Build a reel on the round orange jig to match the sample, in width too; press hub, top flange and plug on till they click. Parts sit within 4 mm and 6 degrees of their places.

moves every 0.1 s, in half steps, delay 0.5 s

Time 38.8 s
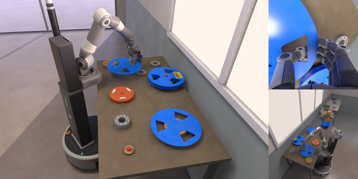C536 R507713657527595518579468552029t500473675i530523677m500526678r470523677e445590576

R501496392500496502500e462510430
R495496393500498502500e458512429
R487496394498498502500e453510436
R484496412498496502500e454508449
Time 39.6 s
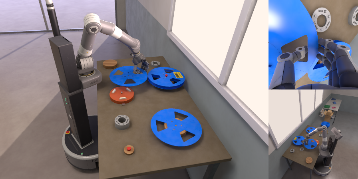C536 R517711608526594520576467556029t500473675i530523677m500526678r470523677e431592547

R484496452e477470579
R474498444500498502500e476476577
R468498441e477480569
R468508443500498500500e486490542
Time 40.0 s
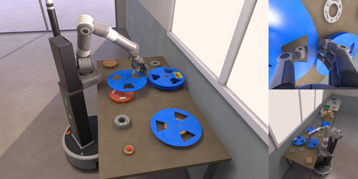C536 R514711593525595520575467558029t500473675i530523677m500526678r470523677e422590544

R468530443e501498504
R474546455500498502500e514506480
R486546477e523510474
R495534495e521508484
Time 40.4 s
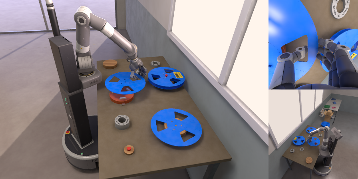C536 R510711582525595520574468559029t500473675i530523677m500526678r470523677e416583562

R498514502e511502496
R498502502e504500503
Re501498504
hold
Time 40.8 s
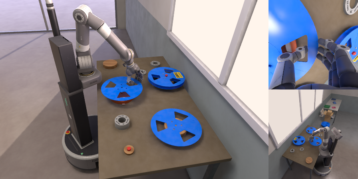C536 R504716571525594521573467559029t500473675i530523677m500526678r470523677e416582564

hold
hold
hold
R500508500500498498500
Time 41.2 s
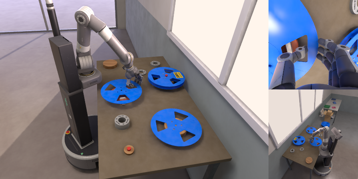C536 R503721570525595521573468560029t500473675i530523677m500526678r470523677e419583562

R500516498501498496500e506506489
R498516498503500496500e508506491
R500512502e509504496
R500512500e511502498
R500512500e511502498
